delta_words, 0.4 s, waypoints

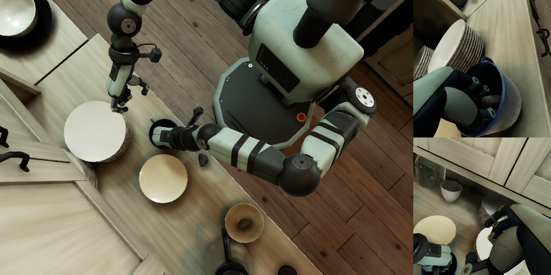R -178 766 183, 34 86 -37, -73 -1 -68, 30, tips 13 10 91, 13 69 91, 5 37 62, -8 34 55. L -134 1005 132, 0 100 0, 99 0 -15, 12, tips 12 -22 105, 20 -47 106, 5 -46 105, -8 -36 47. Camera 1048, -1 99 13, 100 1 0

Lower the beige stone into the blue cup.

R right 0 close 1t500500500i500500500m500500500r500500499 L right 0 open 3t500502500i500498500m500499500r500500500
